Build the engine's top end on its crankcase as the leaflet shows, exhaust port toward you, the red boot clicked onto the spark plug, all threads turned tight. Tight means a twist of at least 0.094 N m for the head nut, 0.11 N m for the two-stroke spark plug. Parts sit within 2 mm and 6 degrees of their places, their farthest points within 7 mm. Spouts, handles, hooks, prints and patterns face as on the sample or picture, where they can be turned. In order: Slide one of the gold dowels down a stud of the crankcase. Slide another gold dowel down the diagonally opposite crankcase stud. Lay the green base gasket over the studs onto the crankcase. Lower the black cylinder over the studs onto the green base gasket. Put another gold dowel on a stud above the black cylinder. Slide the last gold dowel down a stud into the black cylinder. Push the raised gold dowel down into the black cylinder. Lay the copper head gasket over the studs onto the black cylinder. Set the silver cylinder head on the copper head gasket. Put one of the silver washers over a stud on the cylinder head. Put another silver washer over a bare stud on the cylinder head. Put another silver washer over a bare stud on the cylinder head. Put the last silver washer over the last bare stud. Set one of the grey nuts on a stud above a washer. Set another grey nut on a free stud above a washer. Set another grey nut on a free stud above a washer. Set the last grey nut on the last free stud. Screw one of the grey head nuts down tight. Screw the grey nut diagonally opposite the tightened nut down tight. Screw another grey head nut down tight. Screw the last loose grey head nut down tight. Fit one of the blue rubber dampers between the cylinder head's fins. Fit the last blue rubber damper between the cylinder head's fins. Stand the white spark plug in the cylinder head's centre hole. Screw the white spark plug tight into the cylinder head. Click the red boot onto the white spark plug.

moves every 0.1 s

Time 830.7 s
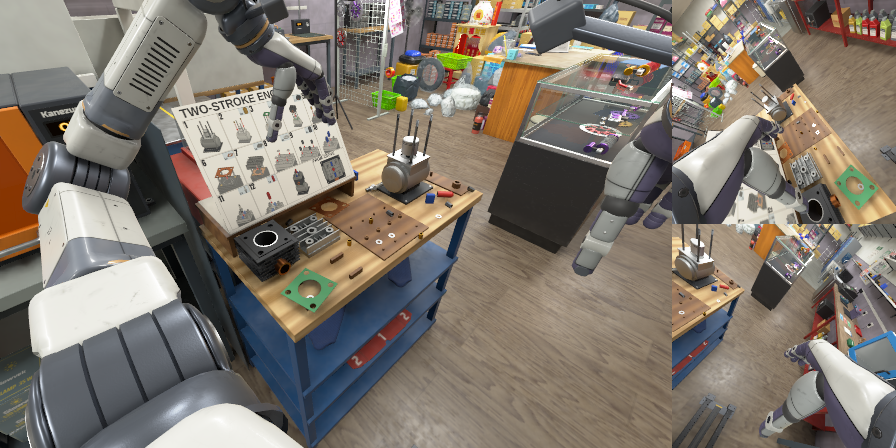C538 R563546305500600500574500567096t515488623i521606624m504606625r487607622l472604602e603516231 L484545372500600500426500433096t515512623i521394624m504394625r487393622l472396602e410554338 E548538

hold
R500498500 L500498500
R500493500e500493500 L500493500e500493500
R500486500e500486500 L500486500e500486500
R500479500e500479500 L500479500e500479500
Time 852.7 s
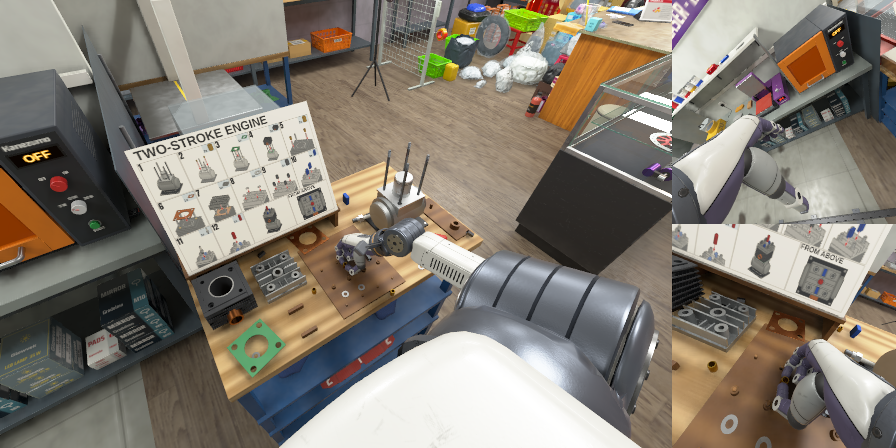C547 R504669368470593481446500584001t518534605i519557607m507543571r490540563l479539557e590612299 L355542209500600500570500429096t515512623i521394624m504394625r487393622l472396602e392551136 E456547

Ri500495498m500500497r500500497
Rm500500497r500500497l500500498
Rm500500497r500500497l500500498
hold
R500499500t501504498m500500497r500501497l500501498
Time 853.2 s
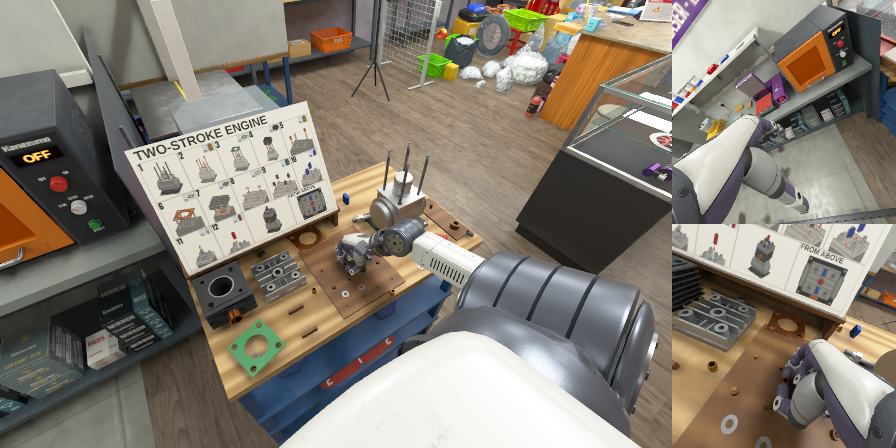C546 R504669368470593481446500584001t517534606i518557608m507543567r490540560l479540554e590612299 L355542209500600500570500429096t515512623i521394624m504394625r487393622l472396602e392551136 E456547

R500494500t501506497i502493496m500500497l500501498
R501487501
R503476505t501507497i502491496m500501498r499501498l500501499
R506466511500500499500l500501499
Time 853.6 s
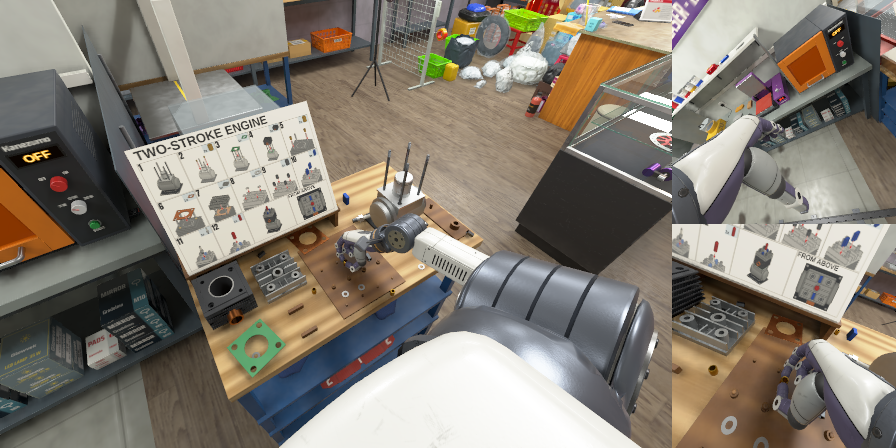C546 R504665368470594481446500584001t518534606i520557608m507544564r490541557l478541552e591610300 L355542209500600500570500429096t515512623i521394624m504394625r487393622l472396602e392551136 E456547

R511456518m500501499r500501499
R514449523501500499500r500502499
R516446525501500499500
R516445525501500498500
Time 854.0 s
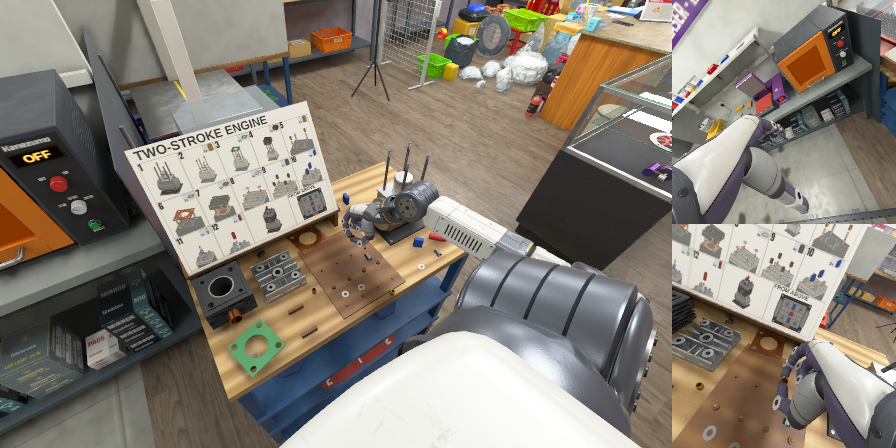C547 R509647376471594482446500584001t518534606i520556608m507545563r490543556l478542551e595602307 L355542209500600500570500429096t515512623i521394624m504394625r487393622l472396602e392551136 E456547

R517445526
R517445526501500499500
R518446527501500499500
R520447527
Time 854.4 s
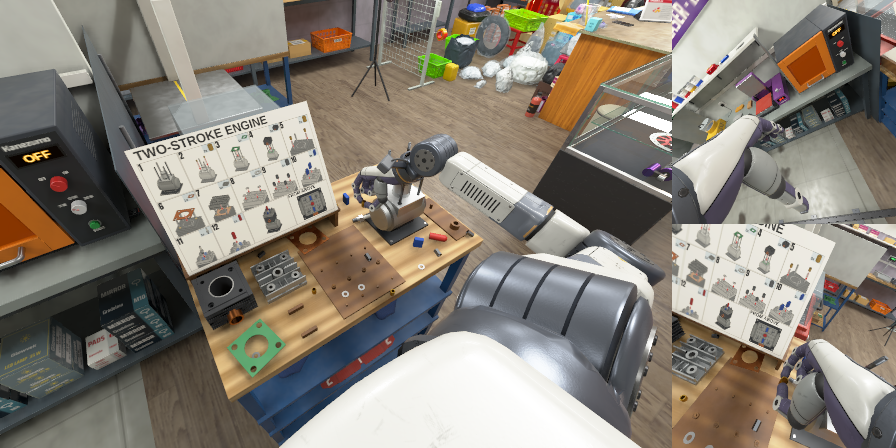C546 R516626386473595483446500584001t518534606i520556608m507545563r490543556l478542551e598592314 L355542209500600500570500429096t515512623i521394624m504394625r487393622l472396602e392551136 E456547

R524450530500500499500
R528455532
R532463537
R535472541499500501500
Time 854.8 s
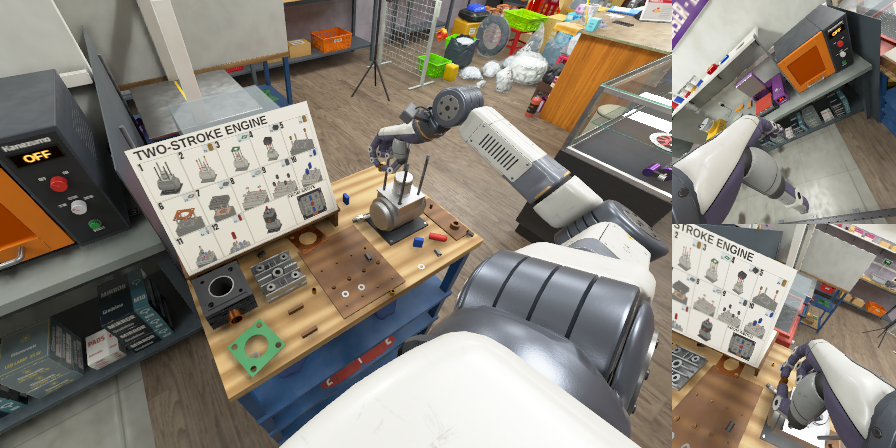C546 R526608398474595483446500584001t518534606i520556608m507545563r490543556l478542551e597584321 L355542209500600500570500429096t515512623i521394624m504394625r487393622l472396602e392551136 E456547

R537482546499500502500e495473521
R536490547498500502500
R533495543499500502500
R528497537499500501500
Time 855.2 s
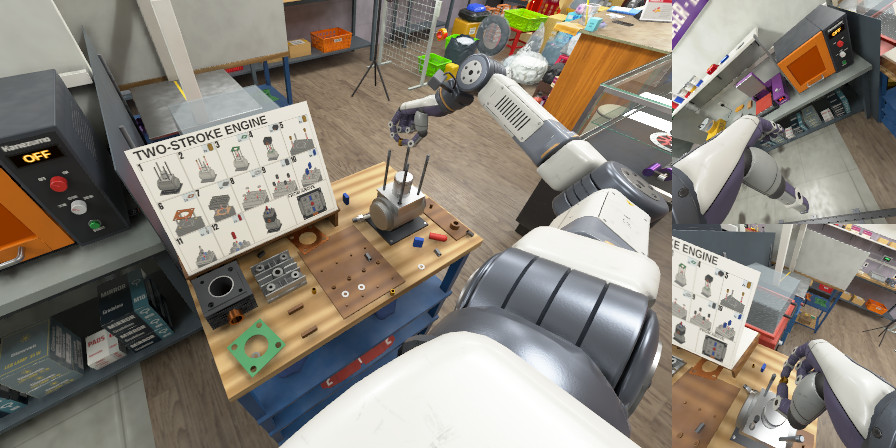C547 R539603415471594481445501584001t518534606i520556608m507545563r490543556l478542551e595573330 L355542209500600500570500429096t515512623i521394624m504394625r487393622l472396602e392551136 E456547

R521503528500500501500
R515508519
R508512510500501500500
R504511504
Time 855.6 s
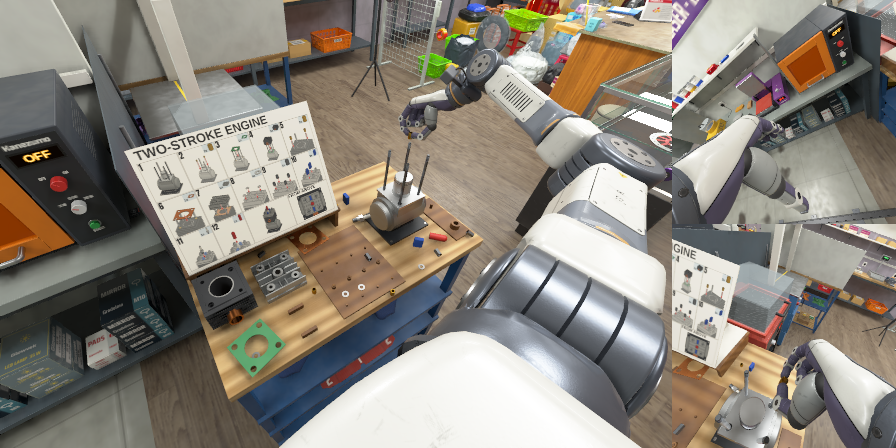C546 R546605424470593480445500584001t518534606i520556608m507545563r490543556l478542551e592566335 L355542209500600500570500429096t515512623i521394624m504394625r487393622l472396602e392551136 E456547

R500507501
hold
hold
hold
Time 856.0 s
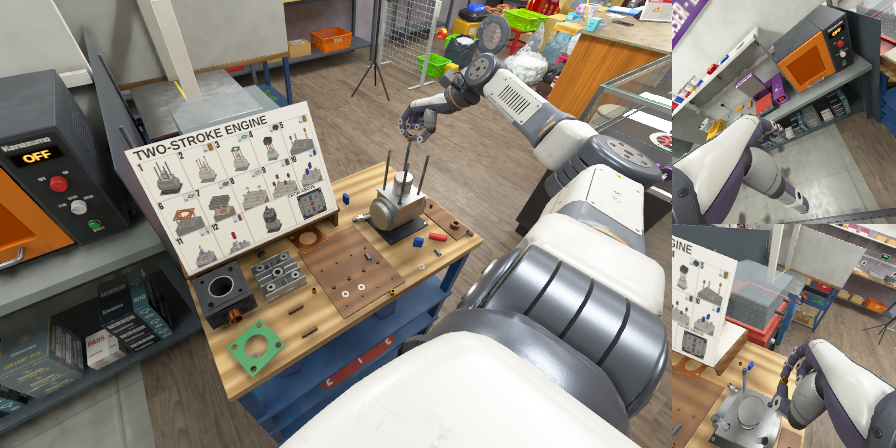C546 R546606424470593480446501584001t518534606i520556608m507545563r490543556l478542551e591567335 L355542209500600500570500429096t515512623i521394624m504394625r487393622l472396602e392551136 E456547

hold
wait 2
R501501500501500500500
R502502501502500498500
R502504501502500498500
